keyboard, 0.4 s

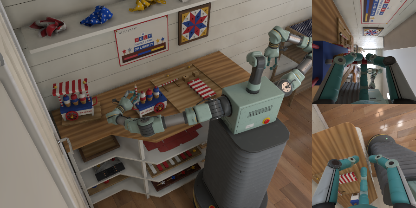R 685 1116 1524, 0 100 0, -31 0 -95, 28, tips 0 -22 147, 19 11 147, -19 11 146. L -189 1210 1400, 53 -3 85, -45 -86 25, 13, tips 0 13 145, 11 -5 145, -15 -9 146. Base. Camera 1395, -3 68 73, 100 4 0

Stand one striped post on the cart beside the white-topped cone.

L> f4 x1 thumb 0 1 1 index 1 1 0 middle -4 -3 2
